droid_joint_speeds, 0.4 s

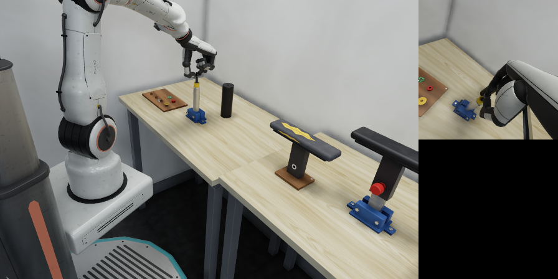R joints -10 4 111 -39 38 36, 650 64 934, 4 -1 -100, 97 -25 4, 5, tips 25 46 155, 26 82 157, 9 62 98, -14 58 87, -31 57 79. Torso joints 381. Base. Camera -380 -668 1424, 71 46 -53, 56 -83 4

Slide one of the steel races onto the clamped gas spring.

[0.00, 0.01, 0.02, -0.02, -0.03, 0.04, 1.00, 0.000, 0.000, 0.000, 0.000, 0.000, 0.000, 0.000, 0.000, 0.000, 0.000, 0.000, 0.000, 0.000, 0.000, 0.000, 0.000, 0.000, 0.000, 0.000]
